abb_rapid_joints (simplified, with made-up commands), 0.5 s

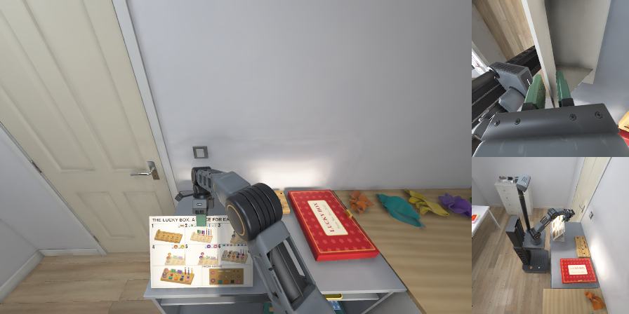R joints -34 43 74 16 89 -61, 431 307 247, -49 -1 -87, 87 2 -49, 22. Torso joints 578. Base. Camera 30 167 808, 85 1 -53, 1 -100 0
MoveAbsJ [-33.5,42.8,73.6,15.6,89.1,-61.3], v10, fine, tool0;
g_MoveTo 21.8;
Set_torso [577.8];
Set_base [0.0,0.0,0.0];

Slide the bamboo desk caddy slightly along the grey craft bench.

MoveAbsJ [-30.0,42.5,62.2,11.8,96.7,-68.0], v200, fine, tool0;
g_MoveTo 45.8;
Set_base [0.1,0.0,0.0];
